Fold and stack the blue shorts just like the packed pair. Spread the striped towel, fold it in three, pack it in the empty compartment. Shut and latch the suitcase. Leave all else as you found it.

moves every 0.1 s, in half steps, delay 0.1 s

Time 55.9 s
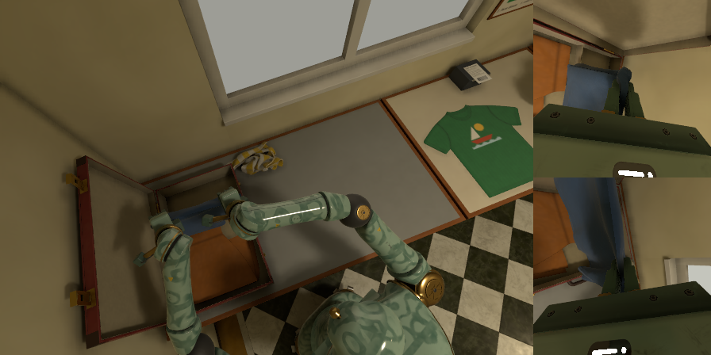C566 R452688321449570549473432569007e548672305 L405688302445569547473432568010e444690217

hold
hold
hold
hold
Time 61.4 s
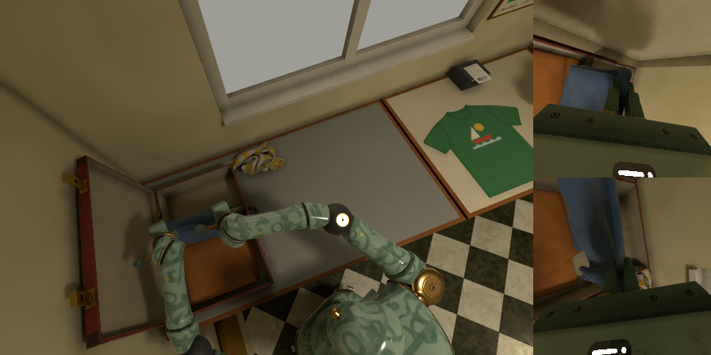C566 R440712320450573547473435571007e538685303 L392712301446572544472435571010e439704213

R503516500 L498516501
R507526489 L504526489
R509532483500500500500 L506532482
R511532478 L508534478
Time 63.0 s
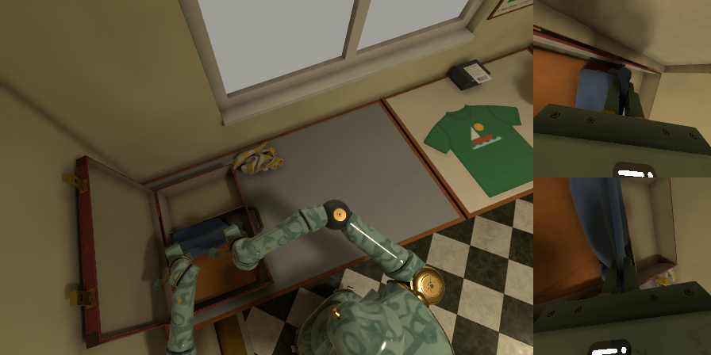C566 R446735304451575544472439574007e539693308 L399735285447574542472438573010e433716195

R514526473 L510526471496498498500
R515524470498500497500 L510524471
R515524470496500498500 L509524470496500498500
R515524470496500498500 L509526470494500499500
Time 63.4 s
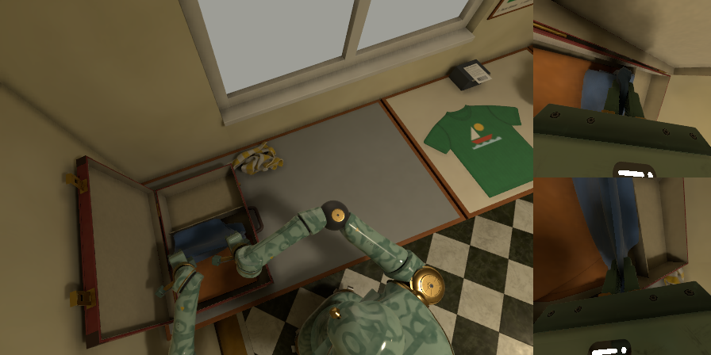C566 R448740298452577542471441575007e539695308 L401740280448575540471440575010e432718189

R514524473496500498500 L510524471
R514522473496500498500 L509522473497498500500
R514520476 L508520475496500498500
R511514481499500498500 L507516479
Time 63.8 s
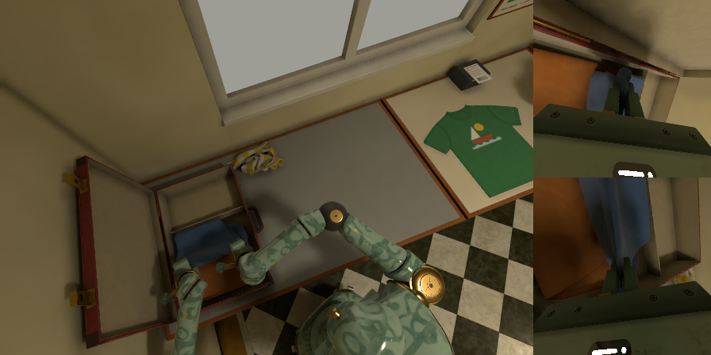C566 R451746292452578540471443577007e538697308 L403746274448577538470442576010e432720184

R508510488 L503510485
R507506492499500498500 L501504492
hold
hold
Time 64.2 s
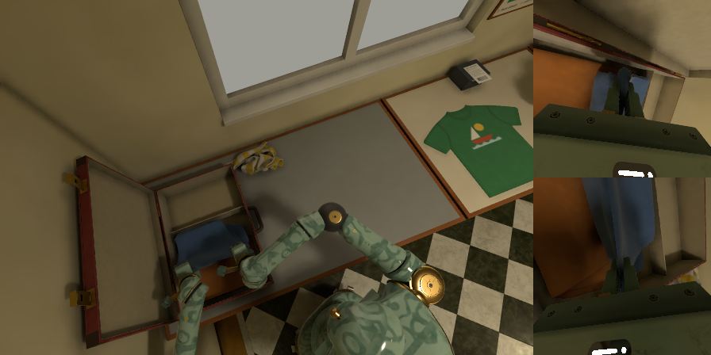C566 R451748290452579539470443577007e537698308 L404748272449577537470443577010e432721181

hold
R506502495499500498500 L499502493498498501500
R507506489498500497500 L501506489497498500500
R510512484496500498500 L505512483496498498500
R512516480495500497500 L505516478494500499500
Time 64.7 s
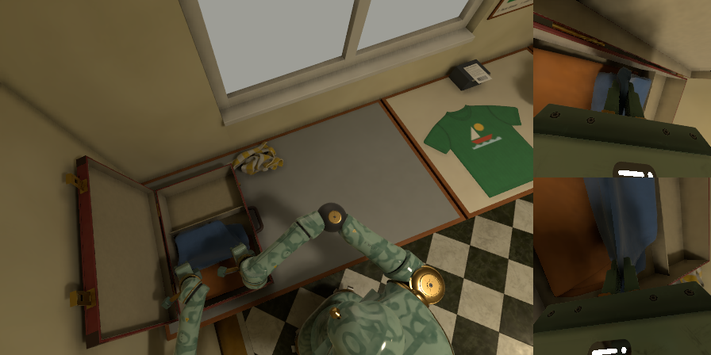C566 R452749289453580538470445578007e537698307 L404749271449578536470444577010e432721181

R514518476495500497500 L507520474494500499500
R514520473495500497500 L506522472493498498500
R514522473495500497500 L508522471493498498500
R516524475493500495500 L509522473493500498500
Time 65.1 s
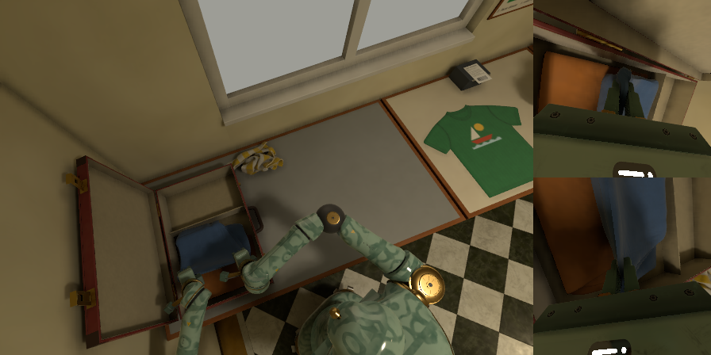C566 R454753284454582535469448580007e536700307 L406753266450580533469448580010e432722177

R517522473493500495500 L508522471493500498500
R516520472493502495500 L508522471493498498500
R516522472493502498500 L508522471493498498500
R516522472493500498500 L508522471492498499500
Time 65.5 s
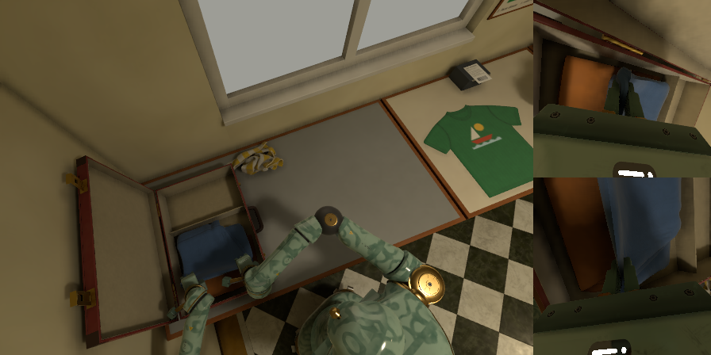C566 R456758279456584532468453582007e535703306 L409758260452583529468452582010e433723173

R516522472495500497500 L509522470492500499500
R516520472493500495500 L509520470494500499500
R514520473493500495500 L508518471494498499500
R515516478495500497500 L506516475494498499500
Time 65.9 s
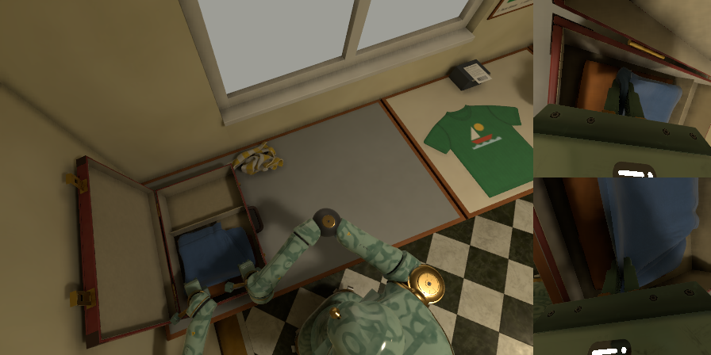C566 R458763273458586528467457584007e534706305 L411763254453584526467456584010e433723169

R513514482496500498500 L505514481496500498500
R510510487 L502514483497500500500
R508506491498500497500
L496508495
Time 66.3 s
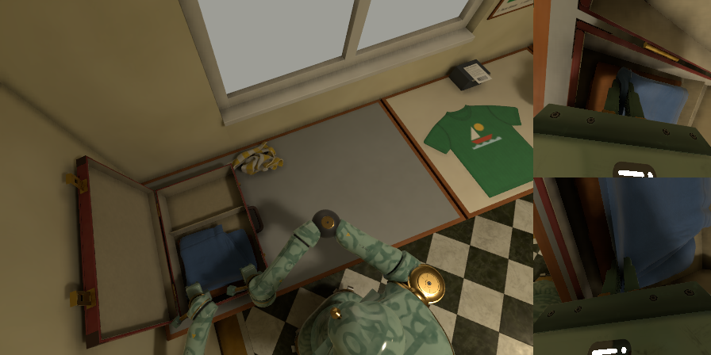C566 R460765270458587526467459585007e534708305 L412765251455587522466460585010e433723167

hold
hold
hold
R503494498500500500518 L495498497502500506516
R505488496 L496492495
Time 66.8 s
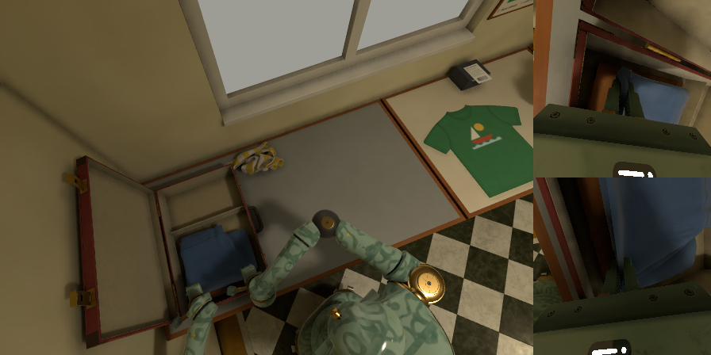C566 R460765270458587525467460585010e534708305 L412765251456587522465461585012e433723167

R503486498 L500490497
R503490498 L502490499501500502500
hold
hold
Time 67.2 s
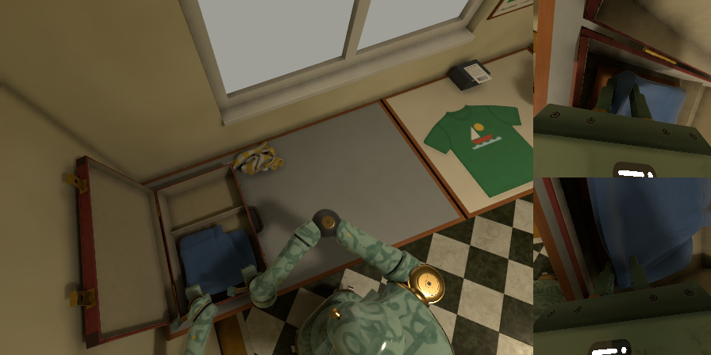C566 R460763269458587525467460585025e534707305 L412764250454586522466460585026e433723166

hold
R502492496499500498500 L505490496
R504486492 L507484492499500498500
R507476489499500498500 L510474490497502500500
R510470487496500498500 L513468487496502498500
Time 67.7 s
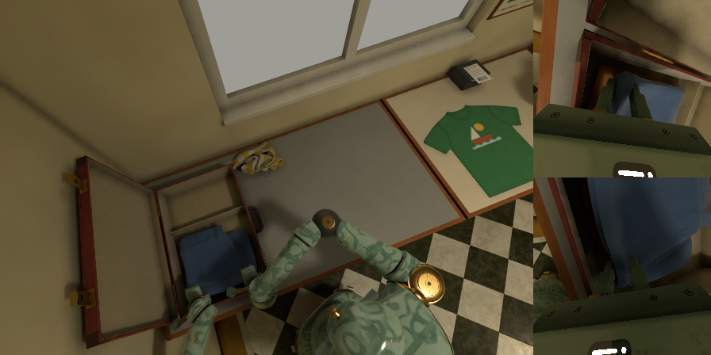C566 R461762268459588525466460585025e534706305 L413762249454586522466460585026e433722166

R511466491496500498500 L515464490496500498500
R512462496496500498500 L517462496496500498500
R516462500496500498500 L520460502493500498500
R518462503493500498500e512488516 L518460503493500498500
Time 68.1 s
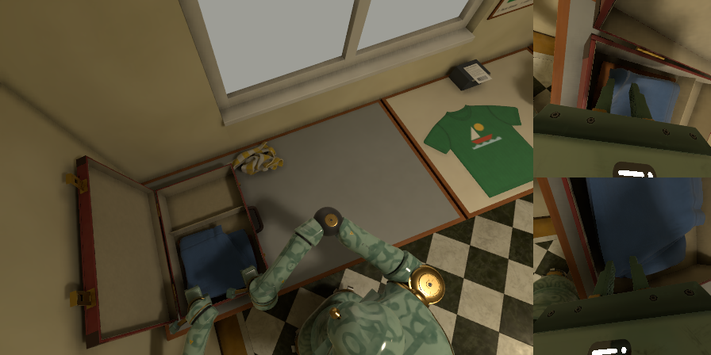C566 R463754267460589522466464587025e535701305 L416754248455587520466463587026e433719166

R521462507493500498500e512490516 L522462505493500498500
R523462507495500497500 L523462507495500497500
R525464508496500498500 L523464507496500498500
R522468508496500498500 L523470507496500498500
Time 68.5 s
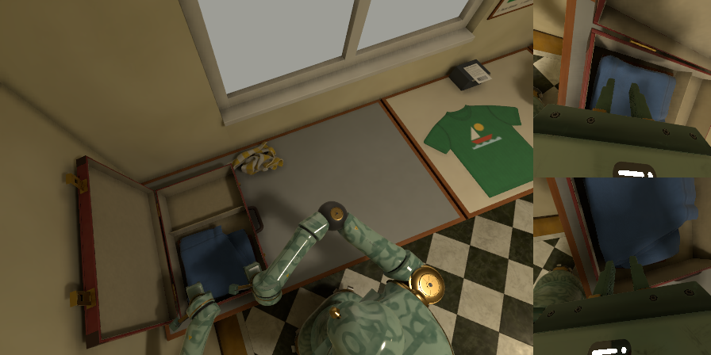C566 R467746268462591518465468588025e538698309 L420746249457589516466468588026e432714171

R519478508496500498500 L518476506496500498500
R515484506 L514482504
R510490503499500498500 L507490502497500500500
L503496500
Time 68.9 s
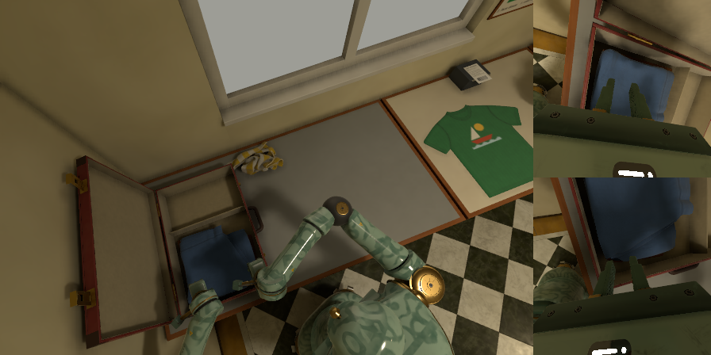C566 R471742269462591516465470589025e541696312 L424742251458590514466470589026e432710174

hold
hold
hold
B502499503
B506496508
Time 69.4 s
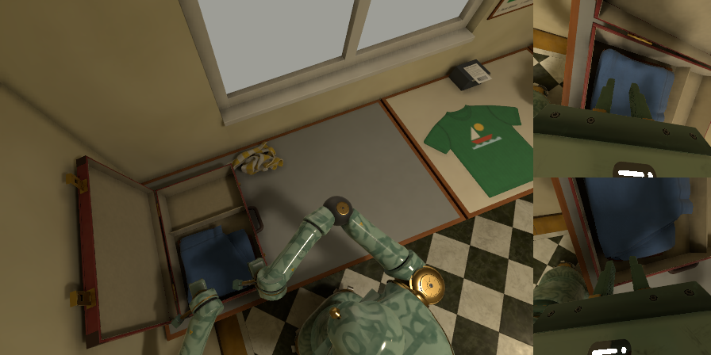C566 R471741269463592516465471589025e542695312 L424741251458590513465471589026e432710175

B510493514
B513491518
B516489522
B518488524
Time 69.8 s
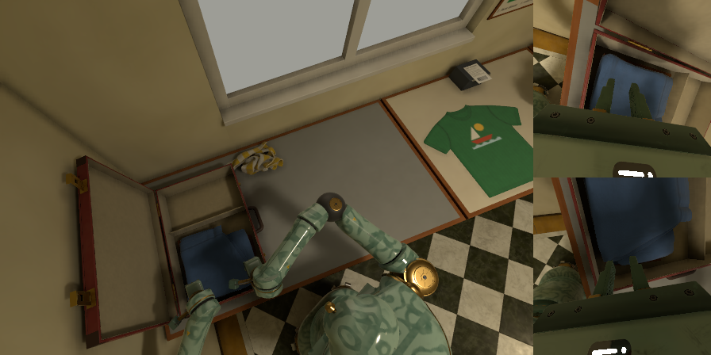C566 R467742270462592514461471587025e537695315 L420741249457590512462471588026e432710174

R500500500 B518488525
B517489523
B516490521
B513492518
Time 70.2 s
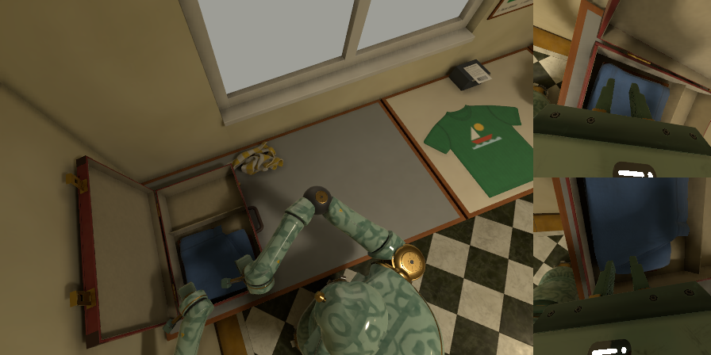C566 R460742271461592511455471584025e527695321 L415741247457590509455471585026e432710173

B509494513
B505497507
hold
hold
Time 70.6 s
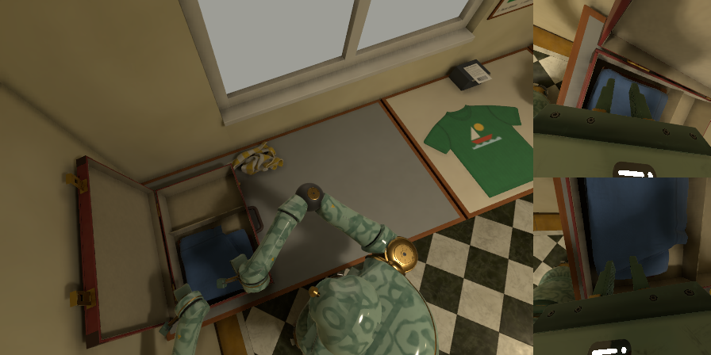C566 R457742271461592510452471583025e521695323 L413741246457590507453471583026e432710172

hold
R510496513501498502524
R518496531502498503500
R528494548505496504500
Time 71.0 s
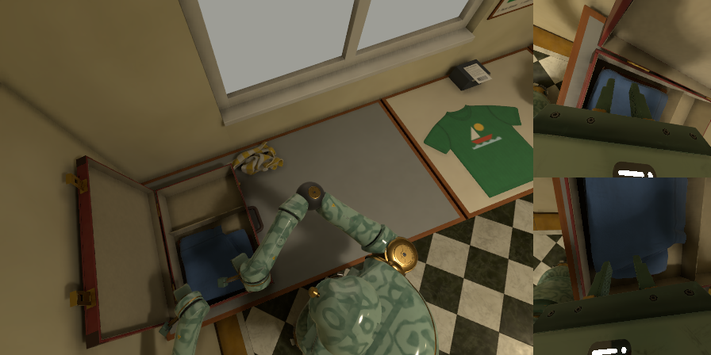C566 R458741273460591510452470582049e522695324 L413742245457590507453471583026e432710172

R536492562505494504500
R541492575506494506500
R544492583507494505500
R543494586507494505500
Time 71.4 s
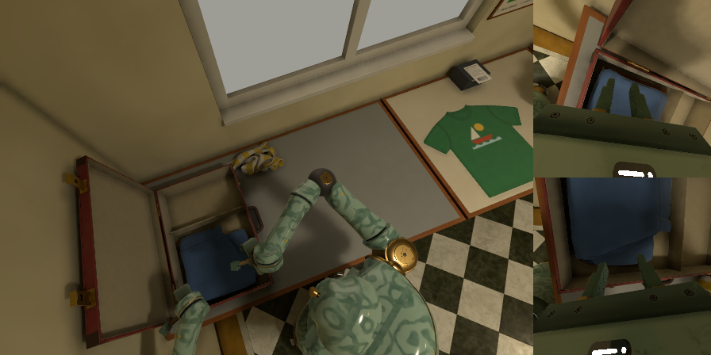C566 R466740287456589512450465579049e531695336 L413741246457590507453471583026e432710172

R543494586508492507500
R541494587508492507500
R538494586507494505500
R534496587506494506500
